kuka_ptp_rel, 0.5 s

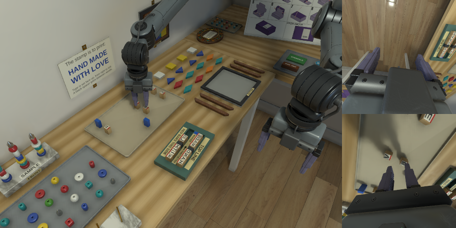R joints -22 6 4 95 -24 -72 -15, 277 -279 68, 1 0 -100, -59 81 0, 30. L joints -15 -9 12 115 -35 -100 20, 330 240 216, 0 0 -100, 0 -100 0, 94. Torso joints 772. Base. Camera 778 247 725, -56 -43 -71, -60 80 -1

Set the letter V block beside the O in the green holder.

R: PTP_REL {A1 0.63, A2 -6.73, A3 9.25, A4 -1.20, A5 9.16, A6 -0.39, A7 11.31}
